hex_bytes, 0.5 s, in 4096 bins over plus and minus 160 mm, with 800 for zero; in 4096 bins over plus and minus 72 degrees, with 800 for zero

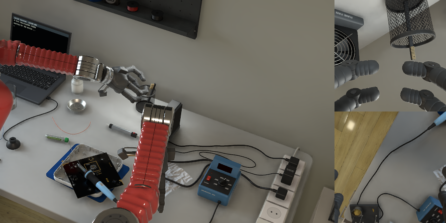R 55 1115 983, 0 100 0, -13 0 99, 126, tips 18 -74 147, 18 74 147, -18 74 147, -18 -74 147. L 26 1219 1526, 81 50 30, -26 -14 95, 25, tips 18 20 130, 18 -21 131, -18 -20 131, -18 21 130. Camera 1351, 6 65 75, 100 -9 0

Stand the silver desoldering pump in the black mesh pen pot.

8008008008008008000008008008008008008008008008008008008008D462979B8C29D3927CD5800800800800800800800800800800800800
